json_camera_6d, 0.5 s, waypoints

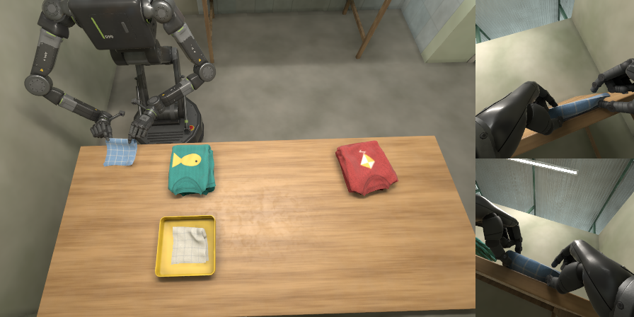R -605 -87 1202, 48 83 -29, -1 -33 -95, 9, tips 15 29 124, 15 63 126, 7 43 75, -10 40 67, -22 39 60. L -498 -84 1199, -40 91 11, -1 -12 99, 9, tips 15 -30 124, 15 -64 125, 6 -43 75, -10 -40 66, -21 -39 60. Base. Camera 1074, -1 -42 -91
{"right": {"position": [-0.605, -0.087, 1.202], "rotation": [0.878, -0.454, 0.150, -0.007, -0.326, -0.945], "gripper": 0.009, "thumb": [0.015, 0.029, 0.124], "index": [0.015, 0.063, 0.126], "middle": [0.007, 0.043, 0.075], "ring": [-0.010, 0.040, 0.067], "little": [-0.022, 0.039, 0.060]}, "left": {"position": [-0.498, -0.084, 1.199], "rotation": [-0.916, -0.396, -0.061, -0.014, -0.121, 0.993], "gripper": 0.009, "thumb": [0.015, -0.030, 0.124], "index": [0.015, -0.064, 0.125], "middle": [0.006, -0.043, 0.075], "ring": [-0.010, -0.040, 0.066], "little": [-0.021, -0.039, 0.060]}, "base": [0.000, 0.000, 0.000]}

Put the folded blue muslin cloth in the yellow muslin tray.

{"right": {"position": [-0.605, -0.085, 1.209], "rotation": [0.879, -0.453, 0.150, -0.007, -0.326, -0.945], "gripper": 0.000, "thumb": [0.014, 0.038, 0.124], "index": [0.016, 0.052, 0.126], "middle": [0.006, 0.043, 0.075], "ring": [-0.010, 0.040, 0.067], "little": [-0.021, 0.039, 0.060]}, "left": {"position": [-0.498, -0.084, 1.206], "rotation": [-0.916, -0.396, -0.062, -0.015, -0.121, 0.993], "gripper": 0.000, "thumb": [0.014, -0.037, 0.124], "index": [0.016, -0.055, 0.126], "middle": [0.006, -0.044, 0.075], "ring": [-0.010, -0.040, 0.065], "little": [-0.021, -0.039, 0.060]}, "base": [0.000, 0.000, 0.000]}
